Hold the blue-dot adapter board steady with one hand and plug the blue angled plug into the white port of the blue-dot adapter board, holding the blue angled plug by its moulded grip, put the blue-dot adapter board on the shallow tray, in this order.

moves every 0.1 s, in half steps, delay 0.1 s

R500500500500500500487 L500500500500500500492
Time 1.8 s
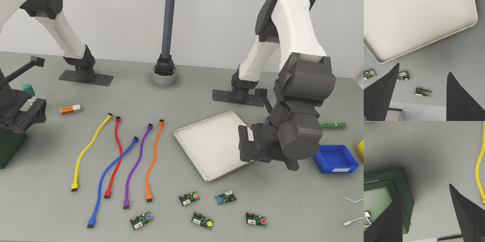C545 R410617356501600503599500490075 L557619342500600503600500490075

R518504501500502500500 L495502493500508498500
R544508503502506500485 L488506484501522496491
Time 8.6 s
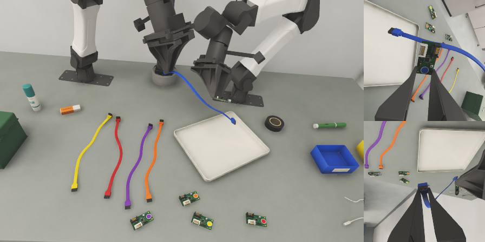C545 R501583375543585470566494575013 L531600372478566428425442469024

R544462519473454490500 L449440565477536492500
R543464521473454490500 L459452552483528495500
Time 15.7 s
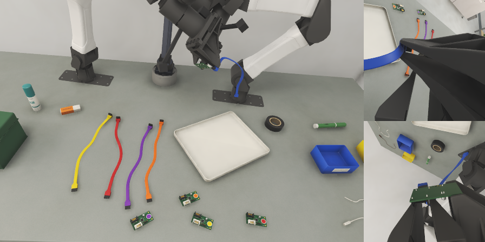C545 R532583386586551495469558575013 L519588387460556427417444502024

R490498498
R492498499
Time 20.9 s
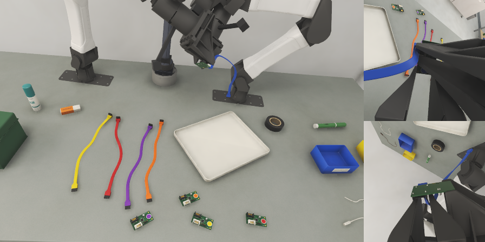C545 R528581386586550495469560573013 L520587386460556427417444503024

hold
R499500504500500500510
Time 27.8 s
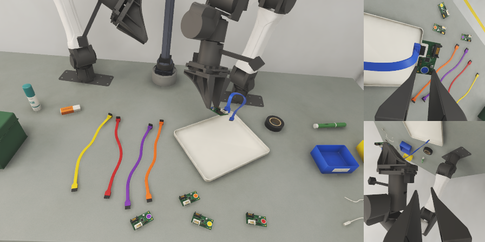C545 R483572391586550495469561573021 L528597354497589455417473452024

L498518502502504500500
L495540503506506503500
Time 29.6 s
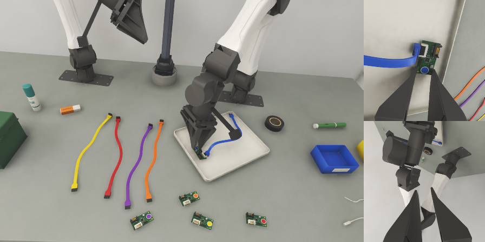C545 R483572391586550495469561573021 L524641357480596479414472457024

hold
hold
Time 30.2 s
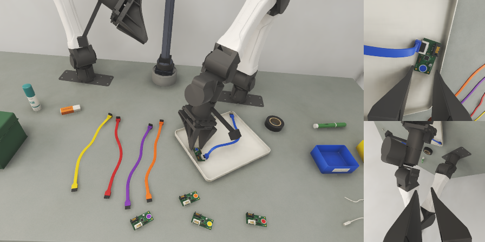C545 R483572391586550495469561573021 L523640356479596479414472457034

L502496502
L502490502502500500503
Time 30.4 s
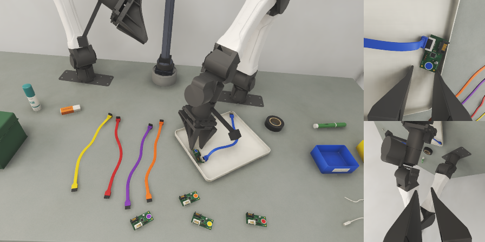C545 R483572391586550495469561573021 L523640356480596479414473457034

L501476508
L504458513
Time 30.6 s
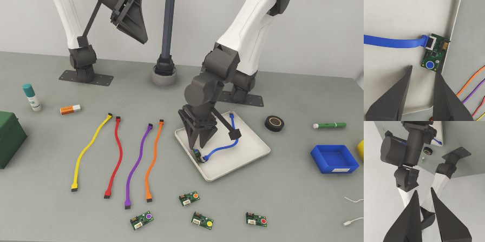C545 R483572391586550495469561573021 L523640357480596480414473457037

L507438517
L508424524498500502505
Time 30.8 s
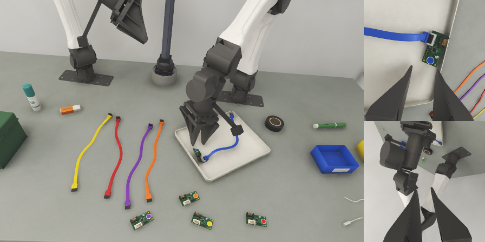C545 R483572391586550495469561573021 L524636358480596480414474456037

L508422526
L508428526
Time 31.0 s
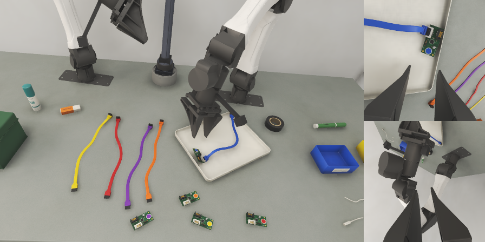C545 R483572391586550495469561573021 L525629361480596480414473457042

L507442519
L506456515
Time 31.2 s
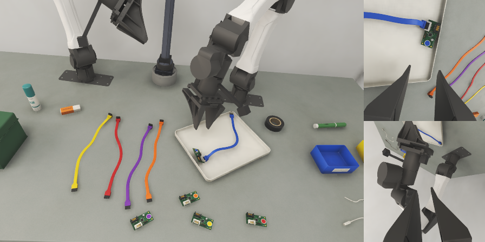C545 R483572391586550495469561573021 L526623363480596480414473457042

L505474509
L501486504500500500503
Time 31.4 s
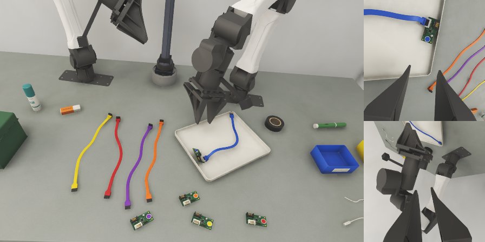C545 R483572391586550495469561573021 L526619364480596480414473457042

hold
hold
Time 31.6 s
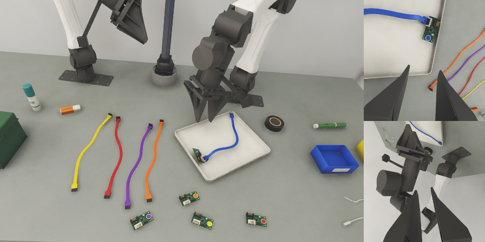C545 R483572391586550495469561573021 L526619364480596481414473457045

hold
hold
L500514490496500501497
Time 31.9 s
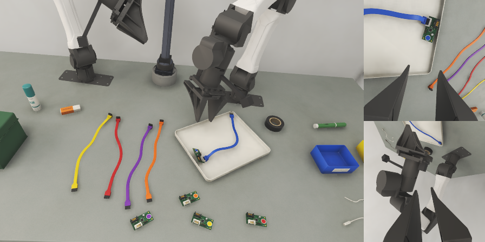C545 R483572391586550495469561573021 L526619364480596480414473457045

L497534481491498505500
L496558473489498506500
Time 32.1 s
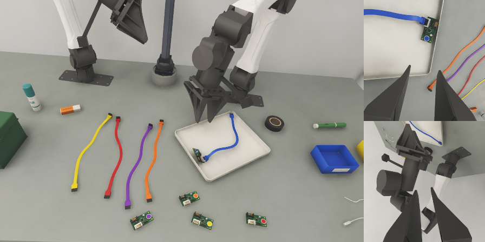C545 R483572391586550495469561573021 L526620363479595479414471457042

L499572467487498506496
L502574464487498506500
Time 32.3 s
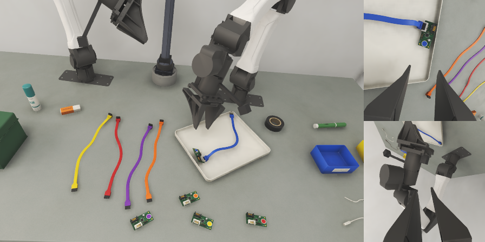C545 R483572391586550495469561573021 L525625361477594475416468457038

L501568470489498506497
L500552474491498505500
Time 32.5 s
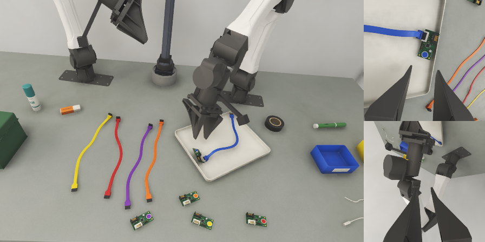C545 R483572391586550495469561573021 L525632357475592471417464458035

L501540480493498503500
L500524488
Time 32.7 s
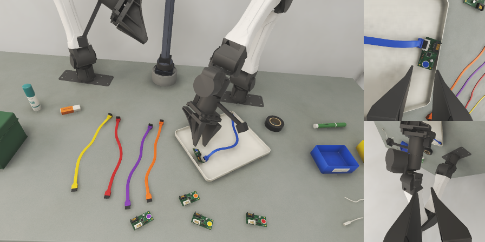C545 R483572391586550495469561573021 L525637355473591468418461459035

hold
L502506500500500500500
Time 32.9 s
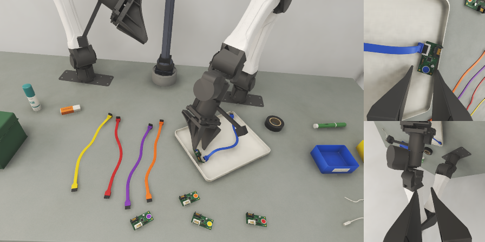C545 R483572391586550495469561573021 L525638354473590467418460459035

hold
hold
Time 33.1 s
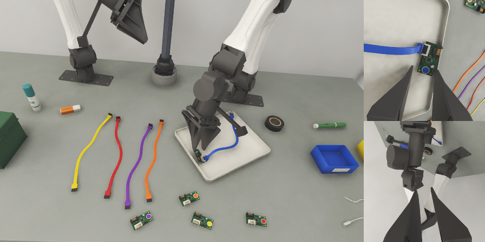C545 R483572391586550495469561573021 L525639354473590467418460459035

L498502498
L494502497500502498500
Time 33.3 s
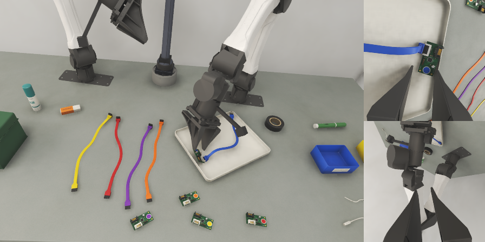C545 R483572391586550495469561573021 L525639354473590467418460459035

L493502495
L487498492500502498497
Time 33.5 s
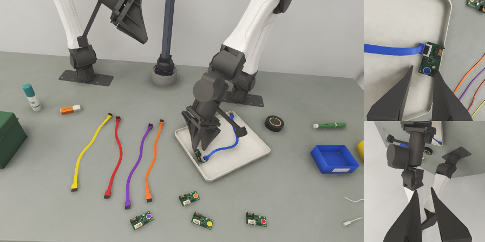C545 R483572391586550495469561573021 L525639354473591467417461459035

L485500492
L487502492500502498500
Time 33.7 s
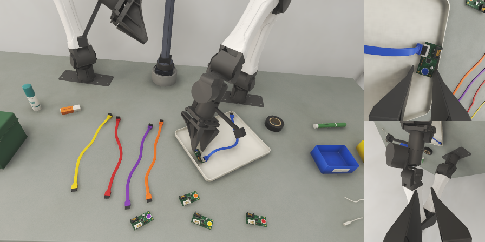C545 R483572391586550495469561573021 L523639353474591468417462460032

L493506495
hold
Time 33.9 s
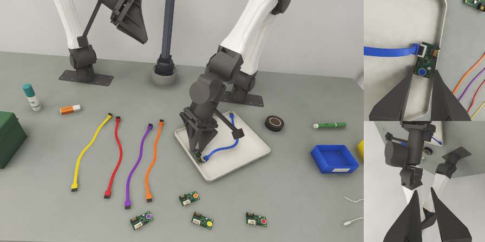C545 R483572391586550495469561573021 L523640353474591468417462460032

hold
L496498497498500500500
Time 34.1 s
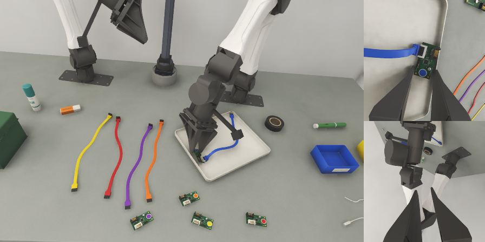C545 R483572391586550495469561573021 L523640353474591468416462460032

L496498497498500500468
hold
L498500498
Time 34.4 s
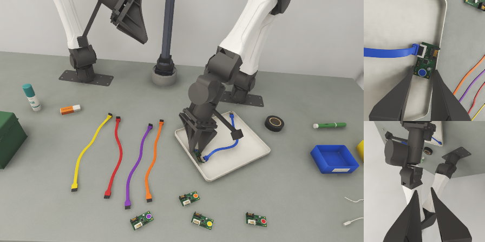C545 R483572391586550495469561573021 L522640353474591468416462460032

hold
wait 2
L498492512499500492500
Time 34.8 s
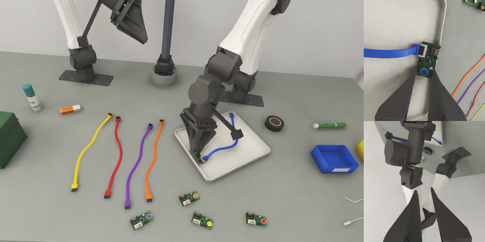C545 R483572391586550495469561573021 L522640353474591468416462460024

L496484524503502484500
L488486537506504475500
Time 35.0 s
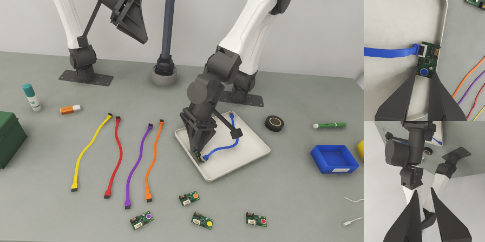C545 R483572391586550495469561573021 L522640354477592468415465460024

L480494539507502469500
L475500543508502465500
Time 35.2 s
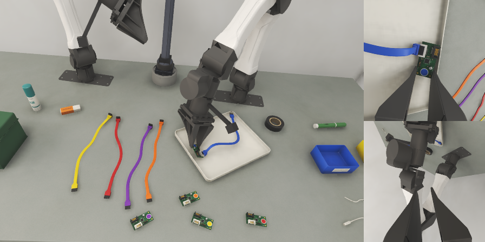C545 R483572391586550495469561573021 L521638358485594471412473461024

L475500543506504464500
L478498535505504470500
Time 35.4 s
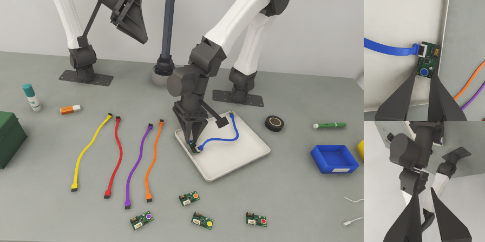C545 R483572391586550495469560573021 L519639362495596473409485461024

L482498525504502476500
L486504514503500484500
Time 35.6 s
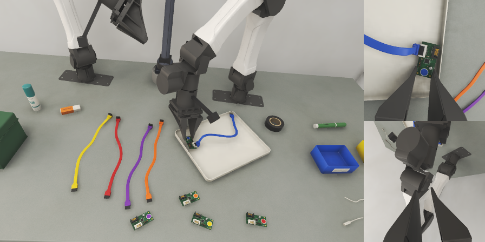C545 R483572391586550495469561573021 L517639365504597475408494462024

L487510506502500490500
L493514503501500494500
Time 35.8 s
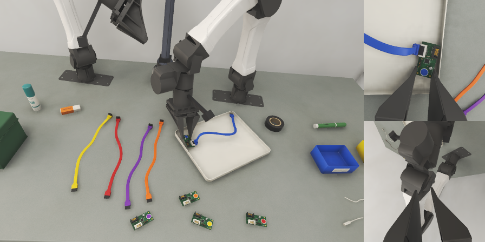C545 R483572391586550495469560573021 L516639366508597476407498462023

L499514504
L501510504502500498500
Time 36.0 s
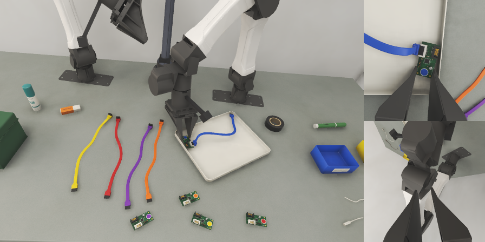C545 R483572391586550495469560573021 L515640366510596475407500462023

hold
L499510504
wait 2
L501512504
L501514504502500498505
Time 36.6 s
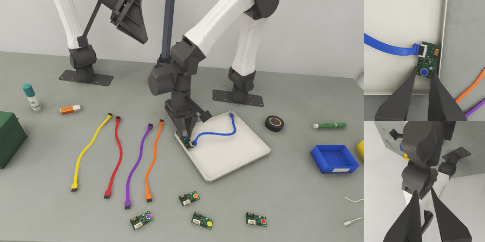C545 R483572391586550495469560573021 L515640366510596475407500462023

L499516506
L501516504504500499510
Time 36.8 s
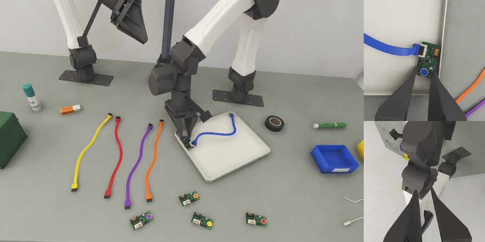C545 R483572391586550495469560573021 L515640366510596475407499462024

L503516507504500499506
hold
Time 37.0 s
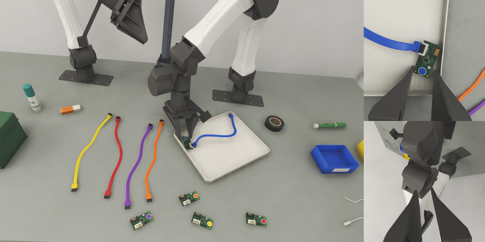C545 R483572391586550495469560573021 L515641366510596475408500462034

hold
hold
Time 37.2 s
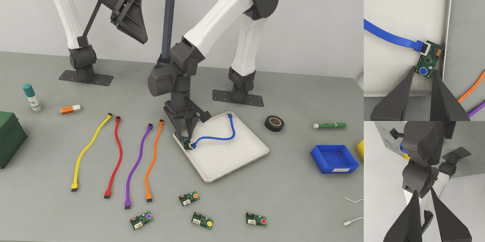C545 R483572391586550495469560573021 L515641366510596474408500462030

hold
L501508506
L501504506504500501506
L501502508
L501500508
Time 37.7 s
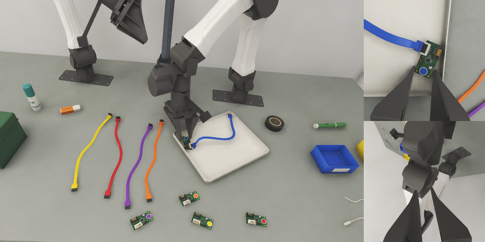C545 R483572391586550495469560573021 L515640365510596474408500462035

L503494507
L499486508
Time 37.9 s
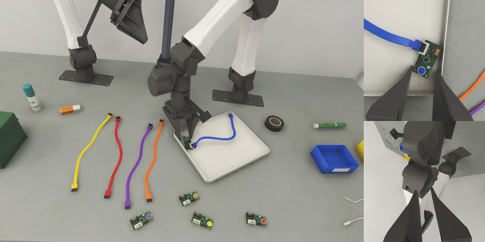C545 R483572391586550495469560573021 L515640366510596475408500462036

L497470504
L496454501502500502504
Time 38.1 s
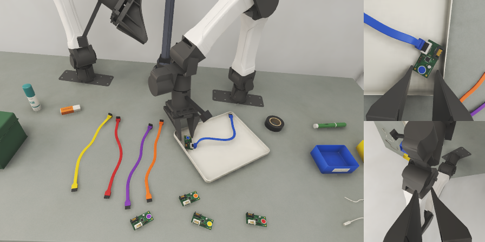C545 R483572391586550495469560573021 L516640366511596475408501462036

L502438502
L512430502502502502504
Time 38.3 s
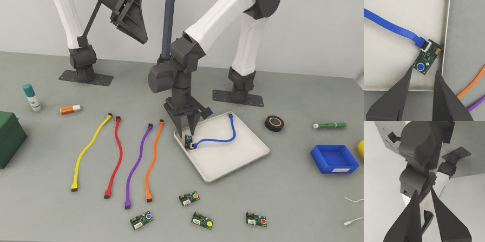C545 R483572391586550495469560573021 L516636366512596475408501462038

L520428503
L524434500502500502500
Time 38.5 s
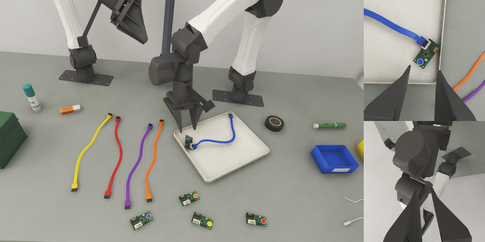C545 R483572391586550495469560573021 L517630366511596475407501462042

L522446499
L516462499
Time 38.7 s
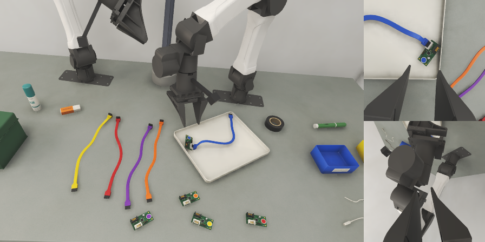C545 R483572391586550495469560573021 L519623366511596476407501463042

L510478500
L504488501502500502503
